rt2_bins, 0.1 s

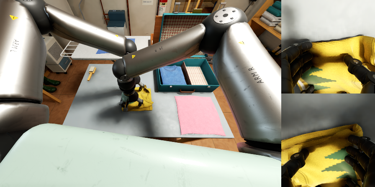R 371 100 31, 1 -3 -100, -2 100 -3, 71, tips 0 -47 144, 23 45 146, 0 42 146, -23 40 146. L 489 107 31, 0 -3 -100, 2 -100 3, 60, tips 0 39 145, 23 -38 146, 0 -38 146, -23 -41 146. Base. Head 8 58. Camera 123 11 577, 52 7 -85, 14 -99 0

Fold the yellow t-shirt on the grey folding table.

0 128 127 128 128 128 128 79 128 127 128 128 129 128 128 130 128 128 129 128 128 127 128 128 128 128 118 128 130 128 128 128 128 128 127 128 128 126 128 128 128 128 128 128
